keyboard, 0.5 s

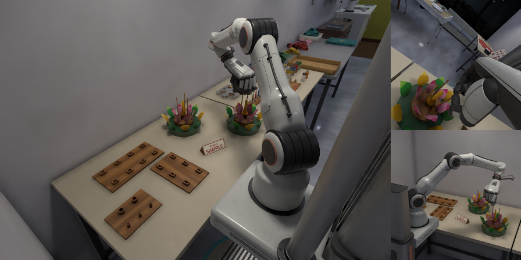R 241 495 1019, 6 99 -9, 78 -11 -61, 0, tips 24 54 154, 26 76 157, 9 63 94, -15 59 84, -31 58 76. Base. Camera 698, 0 57 82, 100 1 0

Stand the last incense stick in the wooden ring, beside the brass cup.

> d1 f10
